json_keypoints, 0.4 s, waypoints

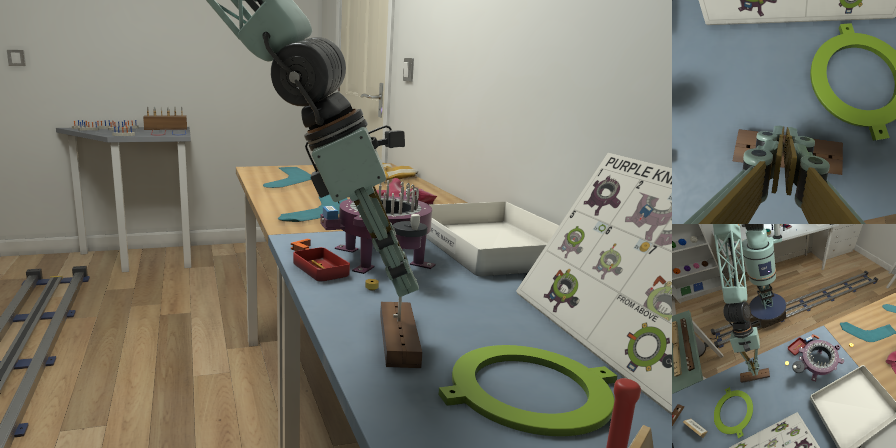R 1019 -435 855, 42 -12 -90, -28 -96 0, 2. Camera 707 -1201 1177, 25 93 -28, 97 -25 2
{"arm": {"points": [968.6, -419.5, 963.5, 1021.7, -423.8, 855.4, 1015.5, -445.2, 855.5]}}

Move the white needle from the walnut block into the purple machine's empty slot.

{"arm": {"points": [968.8, -418.5, 996.9, 1021.5, -423.7, 888.8, 1015.7, -443.3, 888.9]}}
